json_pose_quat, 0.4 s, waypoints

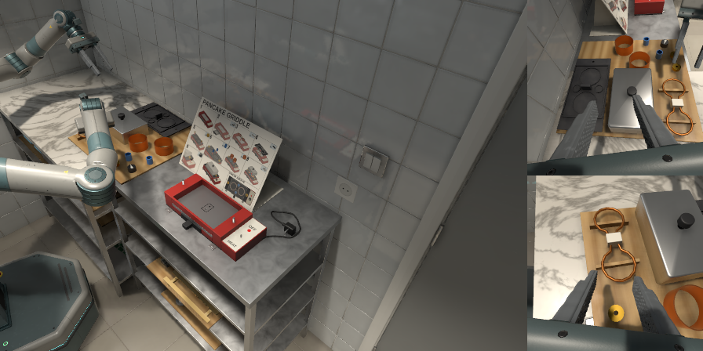R 529 22 102, 2 58 -81, 100 -6 -1, 56. L 657 289 258, 30 -64 -71, -90 -43 0, 56. Base. Camera 385 -1368 981, 44 62 -65, 84 -55 5
{"right": {"position": [0.529, 0.022, 0.102], "rotation": [0.214, -0.693, -0.653, -0.219], "gripper": 0.056}, "left": {"position": [0.657, 0.289, 0.258], "rotation": [0.207, 0.781, -0.494, 0.321], "gripper": 0.056}, "base": [0.000, 0.000, 0.000]}

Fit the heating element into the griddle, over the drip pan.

{"right": {"position": [0.529, 0.125, 0.096], "rotation": [0.291, -0.570, -0.735, -0.224]}, "left": {"position": [0.657, 0.289, 0.257]}}
